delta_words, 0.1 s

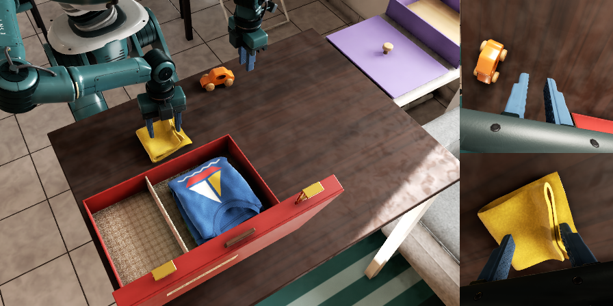R -172 881 719, -5 100 -8, 93 7 36, 60. L 45 785 871, 0 100 0, 53 0 -85, 22. Base. Camera 924, 0 81 59, 100 0 0

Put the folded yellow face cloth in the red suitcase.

R left 6 up 8 away 7 tipnear 1 cw 9 tipright 4 close 3 L right 0 B500500500
